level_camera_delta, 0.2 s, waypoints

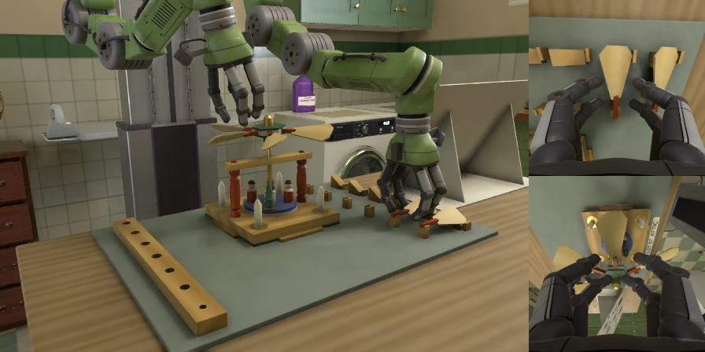R -41 84 768, 21 97 14, -54 0 84, 47, tips 18 -31 146, 18 32 147, -18 14 147, -18 -15 147. L 275 271 774, 5 100 4, 54 0 -84, 40, tips 18 29 146, 18 -28 147, -18 -28 146, -18 28 146. Base. Camera 309, 0 25 97, 100 1 0

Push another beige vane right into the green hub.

R500500500500500500501t500499500i500500500m500499500r500500501 L500500500500500500499t500500500i500500500m500512500r500488500 B500500500
